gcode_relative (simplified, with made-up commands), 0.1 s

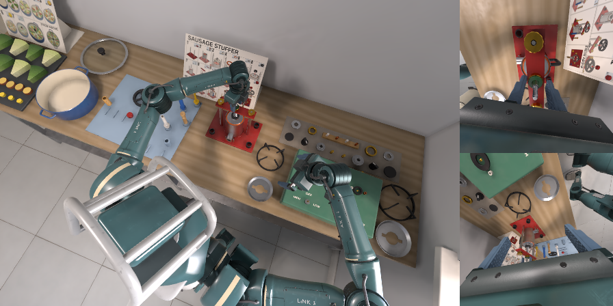R 441 -185 325, 10 41 -91, -100 2 -10, 110. L 583 157 241, 0 0 -100, 100 1 0, 38. Base. Camera 125 -139 1081, 29 20 -93, 61 -80 2

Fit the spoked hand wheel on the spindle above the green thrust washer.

T2 G91 G1 X-0.2 Y0.5 Z7.0
